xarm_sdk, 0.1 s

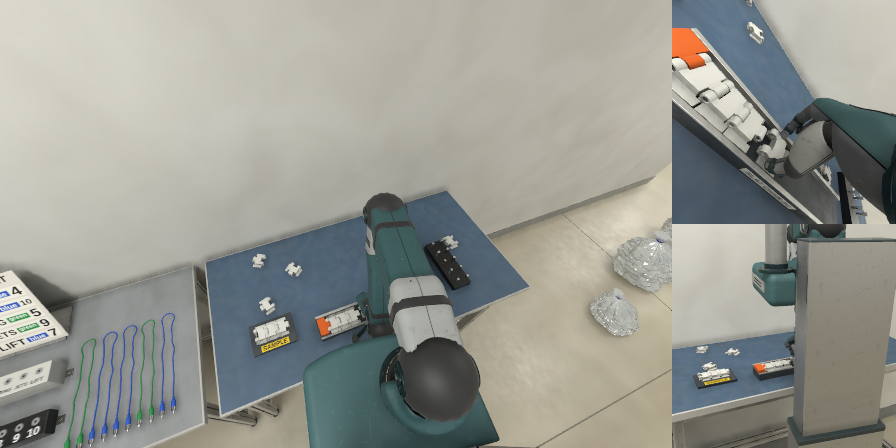R 369 -24 913, 10 -19 -98, 99 16 7, 24, tips 15 20 124, 16 72 126, 7 45 64. Base. Camera 13 159 1925, 60 -12 -79, -19 -98 0
arm.set_servo_cartesian([369.0, -24.3, 912.6, 175.8, 12.0, 98.1])
arm.set_gripper_position(209)
arm.move_thumb(15.4, 19.5, 124.3)
arm.move_index(15.7, 71.7, 125.6)
arm.move_middle(6.6, 44.6, 63.7)
base.move(0.0, 0.0, 0.0)

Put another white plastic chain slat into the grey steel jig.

arm.set_servo_cartesian([368.5, -22.1, 909.4, 179.1, 10.8, 98.7])
arm.set_gripper_position(76)
arm.move_thumb(15.9, 28.5, 123.3)
arm.move_index(16.6, 62.1, 123.9)
arm.move_middle(6.6, 44.6, 63.6)
